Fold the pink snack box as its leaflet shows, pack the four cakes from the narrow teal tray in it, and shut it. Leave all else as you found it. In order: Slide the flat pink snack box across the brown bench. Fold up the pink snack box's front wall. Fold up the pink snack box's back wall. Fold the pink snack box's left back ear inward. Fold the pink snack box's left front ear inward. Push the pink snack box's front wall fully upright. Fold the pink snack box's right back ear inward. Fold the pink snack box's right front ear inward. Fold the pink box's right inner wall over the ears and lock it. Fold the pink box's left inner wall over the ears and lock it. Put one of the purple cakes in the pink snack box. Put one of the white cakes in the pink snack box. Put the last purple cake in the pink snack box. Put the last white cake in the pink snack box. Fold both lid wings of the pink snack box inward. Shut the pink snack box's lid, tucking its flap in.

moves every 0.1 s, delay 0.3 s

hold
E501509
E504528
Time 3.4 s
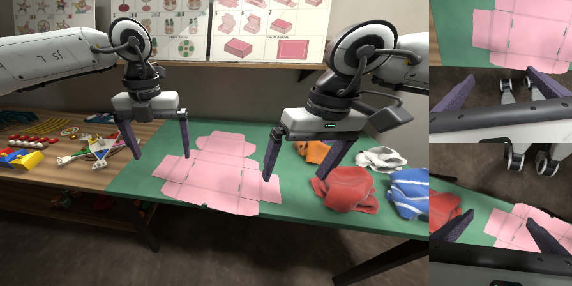C537 R550567307500600500400500497128e616512273 L464565325500600500600500503128e403510282 E498537

E507546
E507549
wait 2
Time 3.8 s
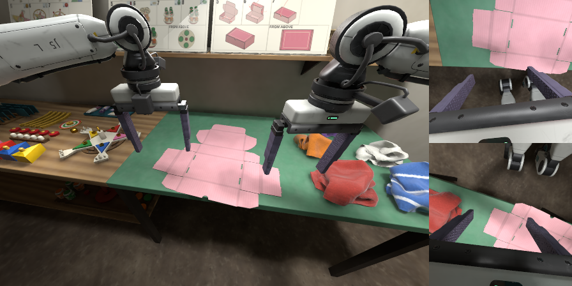C539 R551566307500600500400500497128e616511272 L465564325500600500600500503128e404509283 E499539

hold
hold
hold
hold
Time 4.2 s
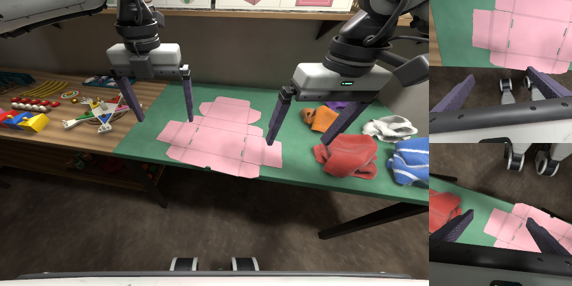C549 R552563309500600500400500500128e617507272 L467560329500600500600500501128e405506288 E500548

hold
R500499500 L500499500
R500493500e500493500 L500493500e500493500
R500485500e500485500 L500485500e500485500
R500479500e500480500 L500479500e500480500
R500477500e500479500 L500477500e501478500
R500477500e500479500 L500477500e501478500
